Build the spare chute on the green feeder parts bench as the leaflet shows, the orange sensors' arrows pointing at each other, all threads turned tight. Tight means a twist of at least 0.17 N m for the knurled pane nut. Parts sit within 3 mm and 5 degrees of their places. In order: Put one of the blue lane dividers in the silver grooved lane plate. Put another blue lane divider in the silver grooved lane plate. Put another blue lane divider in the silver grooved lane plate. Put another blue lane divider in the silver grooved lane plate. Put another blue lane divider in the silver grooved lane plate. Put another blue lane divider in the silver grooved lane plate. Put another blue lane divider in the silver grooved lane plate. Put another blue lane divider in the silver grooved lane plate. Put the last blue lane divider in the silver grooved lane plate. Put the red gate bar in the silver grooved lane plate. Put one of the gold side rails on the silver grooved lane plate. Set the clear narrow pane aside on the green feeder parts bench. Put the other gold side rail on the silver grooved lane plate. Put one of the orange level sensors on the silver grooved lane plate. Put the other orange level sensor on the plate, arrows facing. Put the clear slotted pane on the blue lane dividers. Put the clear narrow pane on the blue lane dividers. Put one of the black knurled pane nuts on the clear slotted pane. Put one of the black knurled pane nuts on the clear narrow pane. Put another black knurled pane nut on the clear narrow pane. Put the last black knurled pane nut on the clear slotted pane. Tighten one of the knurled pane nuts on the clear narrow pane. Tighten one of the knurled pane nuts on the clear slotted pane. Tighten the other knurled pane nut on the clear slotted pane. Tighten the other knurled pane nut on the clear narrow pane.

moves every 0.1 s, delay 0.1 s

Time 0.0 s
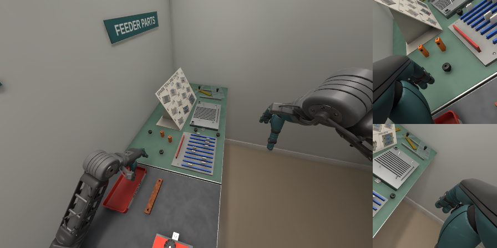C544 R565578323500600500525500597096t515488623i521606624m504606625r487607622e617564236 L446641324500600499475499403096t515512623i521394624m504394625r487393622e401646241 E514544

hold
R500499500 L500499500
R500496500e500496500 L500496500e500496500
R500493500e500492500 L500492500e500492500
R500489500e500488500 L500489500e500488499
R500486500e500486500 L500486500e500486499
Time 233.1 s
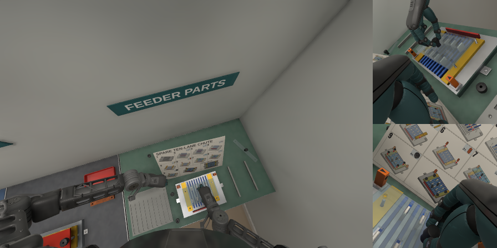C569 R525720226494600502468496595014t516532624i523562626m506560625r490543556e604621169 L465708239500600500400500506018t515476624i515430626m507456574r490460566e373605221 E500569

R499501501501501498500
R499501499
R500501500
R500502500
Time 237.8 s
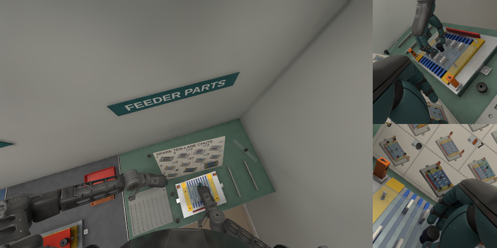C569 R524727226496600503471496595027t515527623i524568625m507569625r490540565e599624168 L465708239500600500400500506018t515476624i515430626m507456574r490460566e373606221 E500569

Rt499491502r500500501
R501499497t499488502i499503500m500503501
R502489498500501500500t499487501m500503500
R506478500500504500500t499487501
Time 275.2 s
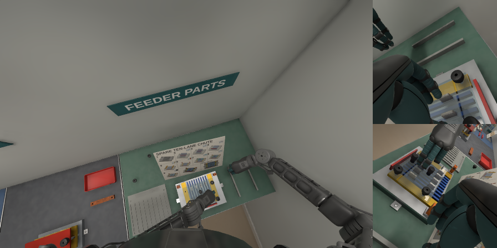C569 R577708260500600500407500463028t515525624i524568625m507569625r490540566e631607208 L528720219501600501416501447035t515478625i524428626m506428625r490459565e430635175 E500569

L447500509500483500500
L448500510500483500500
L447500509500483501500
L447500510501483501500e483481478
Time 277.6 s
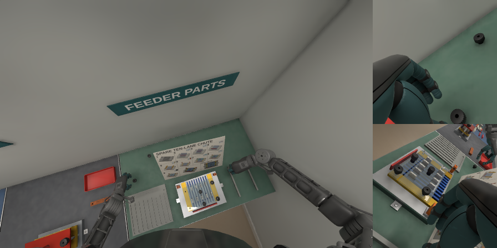C569 R577708260500600500407500463028t515525624i524568625m507569625r490540566e631607208 L410728240501600500529500404035t515478625i524428626m506428625r490459565e413616154 E500569

L500501500500500501500
hold
hold
L505506500
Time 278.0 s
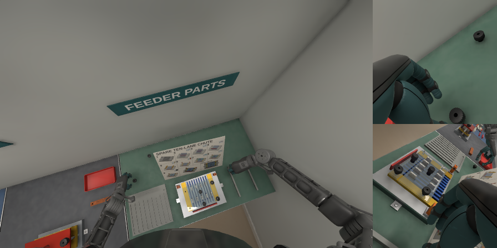C569 R577708260500600500407500463028t515525624i524568625m507569625r490540566e631607208 L410729240500600500529500404035t515478625i524428626m506428625r490459565e414616154 E500569

L510512500
L511515500
L506515500
L502514500
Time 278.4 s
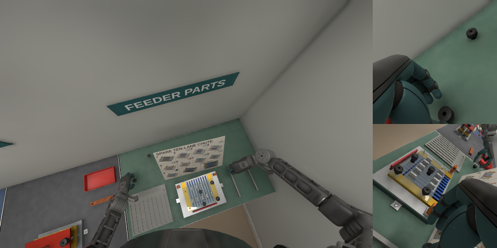C569 R577708260500600500407500463028t515525624i524568625m507569625r490540566e631607208 L413734240500600500529500404035t515478625i524428626m506428625r490459565e419620155 E500569

L501512500
L500508500
hold
hold
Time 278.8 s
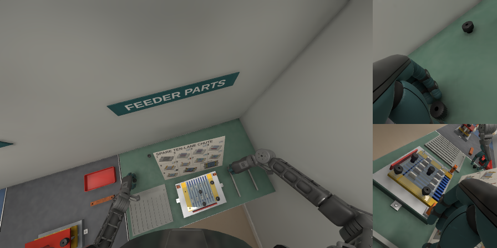C569 R577708260500600500407500463028t515525624i524568625m507569625r490540566e631607208 L413738240500600500529500404035t515478625i524428626m506428625r490459565e421622157 E500569

hold
Lt500492500i500507500m500506500
Lt500487500i500513500m500512500
Lt500491500m500512500
Lt500494498i500503499m500503499
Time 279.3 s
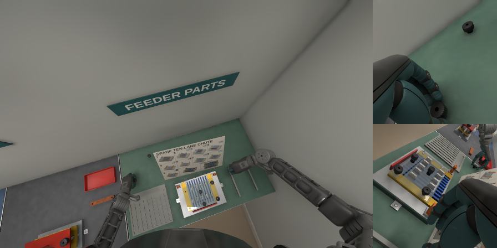C569 R577708260500600500407500463028t515525624i524568625m507569625r490540566e631607208 L413738240500600500529500404019t515470625i524436626m506436626r490459565e421622157 E500569

Lt501489496i499503498m500501498r500500498
Lt502483494i499505497m500503497r500500497
L500498500t501486496i499507498m500505498r500500497
L500489500t501488497i499509498m500506498r500500497
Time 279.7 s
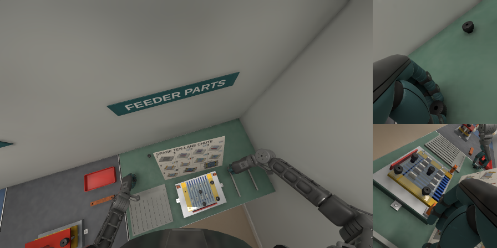C569 R577708260500600500407500463028t515525624i524568625m507569625r490540566e631607208 L413738240500600500529500404016t515467624i524436625m506436625r490459563e421622157 E500569

L500479500r500500497
L500468500
L500460500t501487496i498507498r500499497
L500460499e479475486
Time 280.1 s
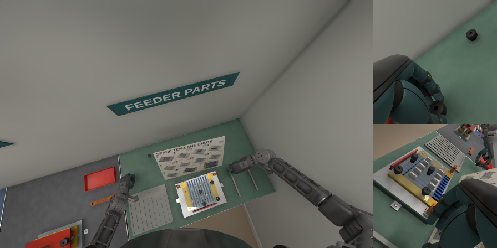C569 R577708260500600500407500463028t515525624i524568625m507569625r490540566e631607208 L413725240500600500529500404016t515468624i524437626m507437625r490459559e415615151 E500569

L501467500
L501481500r500499498
hold
L500499500
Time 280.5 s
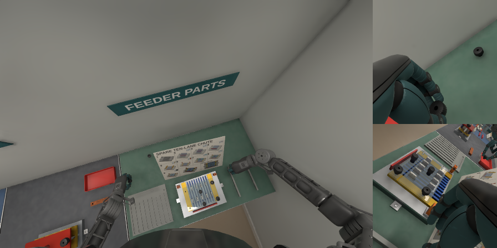C569 R577708260500600500407500463028t515525624i524568625m507569625r490540566e631607208 L413716240500600500529500404016t515468624i524437626m507437625r490458557e411609148 E500569

hold
L503500499500501500500
L516500493500505500500
L532500487500510500500
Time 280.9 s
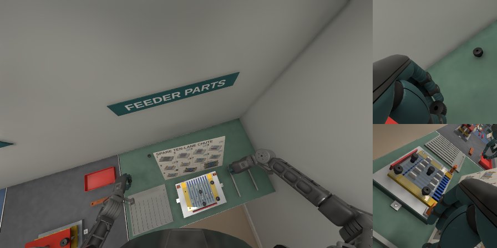C569 R577708260500600500407500463028t515525624i524568625m507569625r490540566e631607208 L416716239500600500526500404016t515468624i524437626m507437625r490457556e411609148 E500569

L545501481500514500500
L550501480500516500500
L552500478500516500500
L552500478500516500500
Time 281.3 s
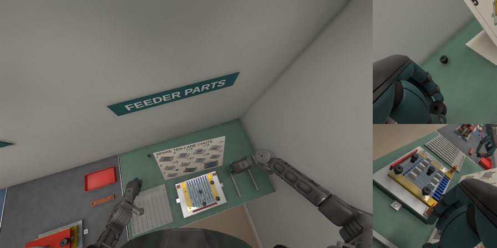C569 R577708260500600500407500463028t515525624i524568625m507569625r490540566e631607208 L435716231500600500505500400016t515468624i524437626m507437625r490457556e417606143 E500569

L552500478500517499500e506496495
L552501479500517499500e503498498
L551501479500516500500
L552500479500516500500
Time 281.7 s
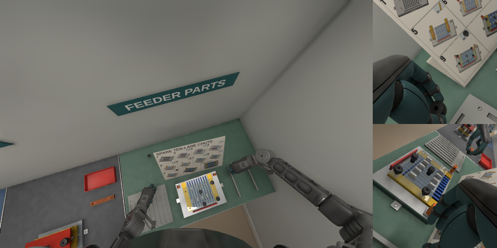C569 R577708260500600500407500463028t515525624i524568625m507569625r490540566e631607208 L457716222500600500481500402016t515468624i524437626m507437625r490457556e421605141 E500569

L552500479499517500500
L551500479499517500500
L551501478500516499500
L552500478500516499500
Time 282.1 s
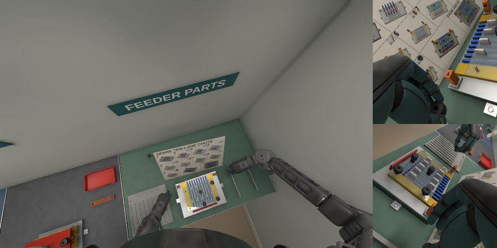C569 R577708260500600500407500463028t515525624i524568625m507569625r490540566e631607208 L479716213500600500459500409016t515468624i524437626m507437625r490457556e425607142 E500569

L552500478500517500500e501512508
L551501480500516500500e501515511
L548505480499515500500e504517513
L544509482499514499500e503521517
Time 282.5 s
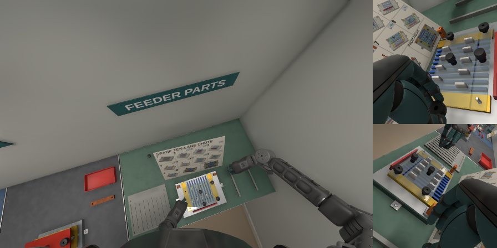C569 R577708259500600500407500463028t515525624i524568625m507569625r490540566e631607208 L500717204500600500439500421016t515468624i524437626m507437625r490457556e427612145 E500569

L529517488500510499500e503520517
L513522494e504516514
L503515498500501499500e503509508
L500506499e500504503
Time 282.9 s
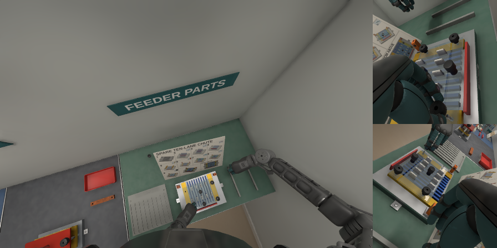C569 R577708260500600500407500463028t515525624i524568625m507569625r490540566e631607208 L509724201501600500432501427016t515468624i524437626m507437625r490457556e429619151 E500569

Le499501501
hold
hold
L499501500499500501500
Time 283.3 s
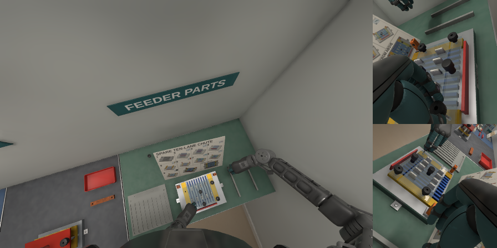C569 R577708260500600500407500463028t515525624i524568625m507569625r490540566e631607208 L508724201501600500432501427016t515468624i524437626m507437625r490457556e429619151 E500569

L498502499
Le496502503
hold
hold
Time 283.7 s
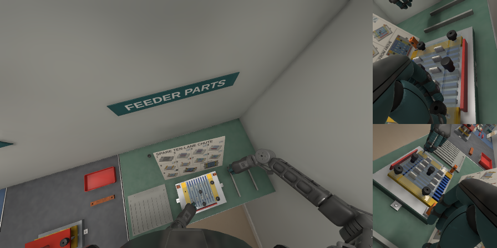C569 R577708260500600500407500463028t515525624i524568625m507569625r490540566e631607208 L508724200500600499432500427016t515468624i524437626m507437625r490457556e427619152 E500569

Li499508497r500499499
hold
hold
L501500501500500501500
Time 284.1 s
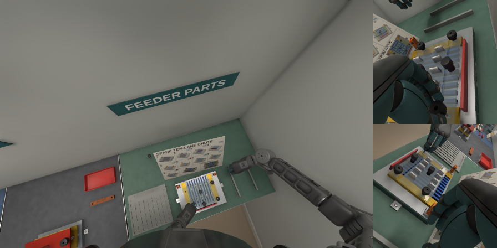C569 R577708260500600500407500463028t515525624i524568625m507569625r490540566e631607208 L508724200500600499432500427016t515468624i524437625m507437625r490457555e427619152 E500569

hold
L501501501
L500503500
L500504500
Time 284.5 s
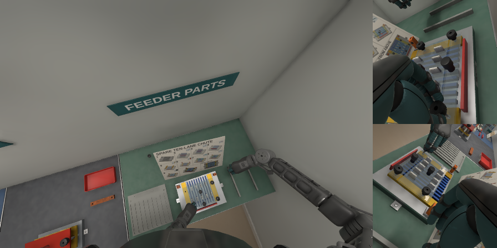C569 R577708260500600500407500463028t515525624i524568625m507569625r490540566e631607208 L508725201499600499432499427016t515468624i524437625m507437625r490457555e428620152 E500569

L500504500e498504505
L500506500e496506507
L499508500e498506507
L500506500
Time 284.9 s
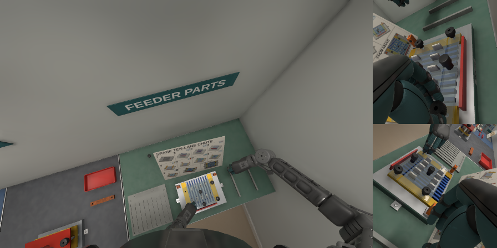C569 R577708260500600500407500463028t515525624i524568625m507569625r490540566e631607208 L508727200499600499432499427016t515468624i524437625m507437625r490457555e427622154 E500569

hold
Lt502487496m499504499
hold
L500500500
hold
hold
hold
L500500500
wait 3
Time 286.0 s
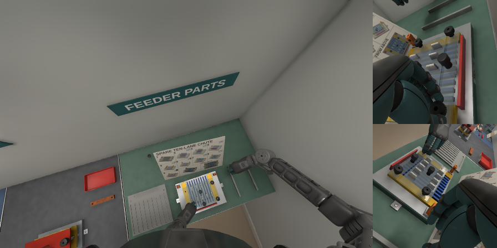C569 R577708260500600500407500463028t515525624i524568625m507569625r490540566e631607208 L508728200499600500432499427018t515469624i524436625m506437625r490457555e427622154 E500569

Lm500503499
Lt501494498i499503499m500502499
Lt500501500i500499500m500499500
Lt500502500i500498500m500498500
Lt500504500i500496500m500496500
Lt500507500i500494500m500493500r500501503
Lm500495500r500503506
Lr500503506
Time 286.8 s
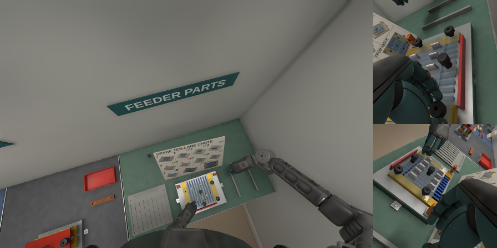C569 R577708260500600500407500463028t515525624i524568625m507569625r490540566e631607208 L508728200499600499432499427031t515476624i524430625m506430625r490458559e427622154 E500569

Lt500501500r500501506
Lm501500500r500500505
hold
hold
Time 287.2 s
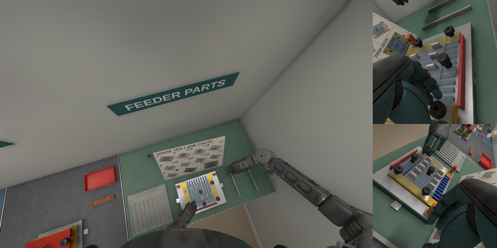C569 R577708260500600500407500463028t515525624i524568625m507569625r490540566e631607208 L508728200499600499432499427032t515477624i524430625m506430625r490459565e427622154 E500569

L500487501t500502500i500498500m500498500
L496476502
L480476507500502500500
L462483514500504500500
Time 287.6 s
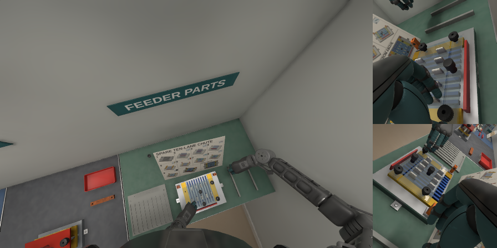C569 R577708259500600500407500463028t515525624i524568625m507569625r490540566e631607208 L503720202499600499431499428036t515479624i524428625m506428625r490459566e420620154 E500569

L451489519500506500500
L449492520500506500500
L449493519500506500500
L449493519500506500500
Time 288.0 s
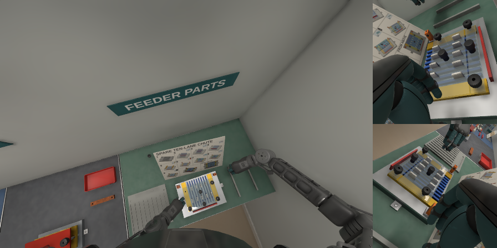C569 R577708260500600500407500463028t515525624i524568625m507569625r490540566e631607208 L484716209499600499425499434036t515479624i524428625m506428625r490459566e398616165 E500569

L448493519500506500500
L449493520500505500500
L449494521500504500500
L451494524500504500500
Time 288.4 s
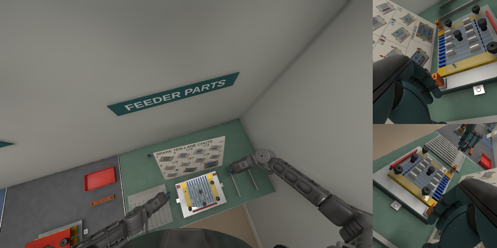C569 R577708259500600500407500463028t515525624i524568625m507569625r490540566e631607208 L463714218499600500420499439036t515479624i524428625m506428625r490459566e380607178 E500569

L451495526
L453495528
L454496529500499500500
L454497531
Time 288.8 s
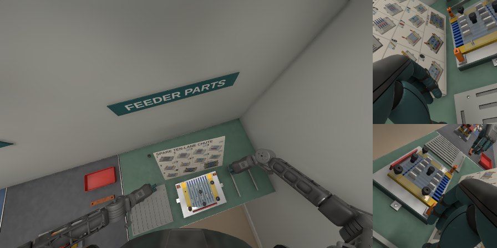C569 R577708259500600500407500463028t515525624i524568625m507569625r490540566e631607208 L443712229499600499419499441036t515479624i524428625m506428625r490459566e369596189 E500569

L456498534500497500500
L460499537500494500500
L466501541500490500500
L471503545500486500500
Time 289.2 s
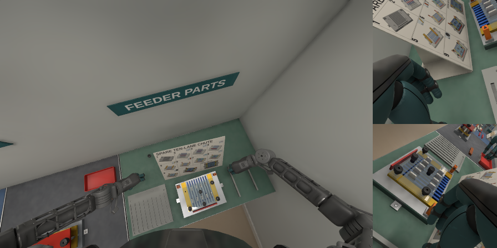C569 R577708260500600500407500463028t515525624i524568625m507569625r490540566e631607208 L426711244500600499424499435036t515479624i524428625m506428625r490459566e365591197 E500569

L480505546501483500500
L489507545501482500500
L499508540500481500500
L506508536500481501500e513526502
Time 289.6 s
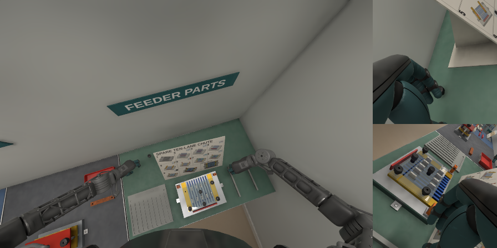C569 R577708260500600500407500463028t515525624i524568625m507569625r490540566e631607208 L421714263500600500443500418036t515479624i524428625m506428625r490459566e367597200 E500569

L512510531500481501500
L514511531501482500500
L514514530501482500500
L513518527501483500500
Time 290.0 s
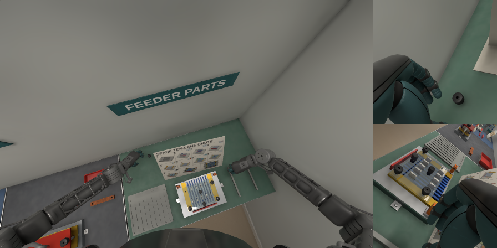C569 R577708260500600500407500463028t515525624i524568625m507569625r490540566e631607208 L426719276500600500467500406036t515479624i524428625m506428625r490459566e376611199 E500569

L509524518500489500500
L504527508500495500500
L500518503
hold
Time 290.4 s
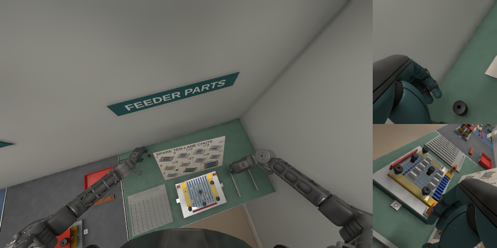C569 R577708259500600500407500463028t515525624i524568625m507569625r490540566e631607208 L429728281500600499478499403036t515479624i524428625m506428625r490459566e385621200 E500569

hold
hold
L508505500
L515510502
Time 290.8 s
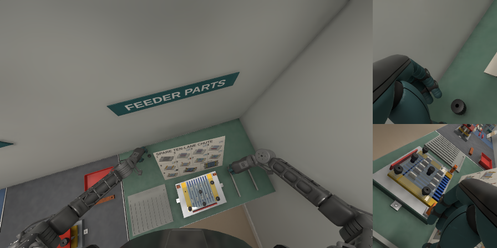C569 R577708260500600500407500463028t515525624i524568625m507569625r490540566e631607208 L429729281500600500477500403036t515479624i524428625m506428625r490459566e386622200 E500569

L517513502
L510514501500499501500
L504515500
L502515500
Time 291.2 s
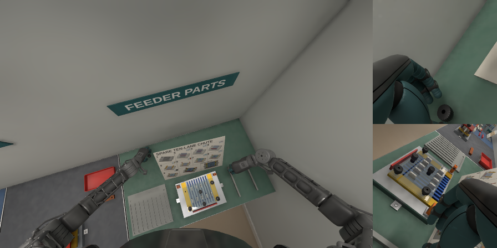C569 R577708259500600500407500463028t515525624i524568625m507569625r490540566e631607208 L434736281499600500478499402036t515479624i524428625m506428625r490459566e393627200 E500569

L500509501
hold
hold
hold
Lt500488500i500511500m500511500
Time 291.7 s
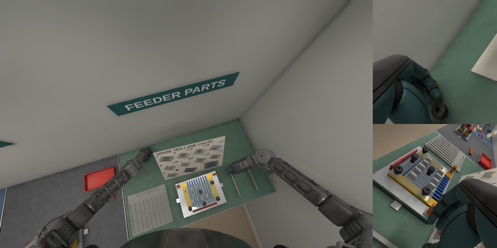C569 R577708260500600500407500463028t515525624i524568625m507569625r490540566e631607208 L434737282499600500478500402036t515479624i524428625m506428625r490459566e394628201 E500569

hold
Lt500489500i499511500m500511500
Lt501497499i499500500m500500499
Lt501491497i499502499m500501498r500500498
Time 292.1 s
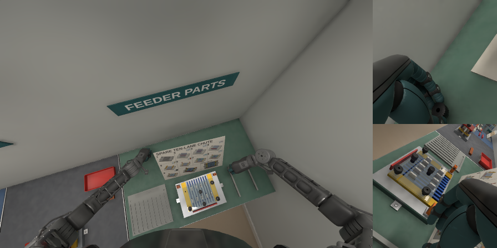C569 R577708260500600500407500463028t515525624i524568625m507569625r490540566e631607208 L434737282499600500478500402019t515471625i524437626m507437625r490459566e394628201 E500569

Lt502486495i499504498m499503498r500500497
L500495500t501488496i499506498m499505498r500500497
L501485500t501489497i499509498m500507498r500500497
L500473500i499509497r500500497
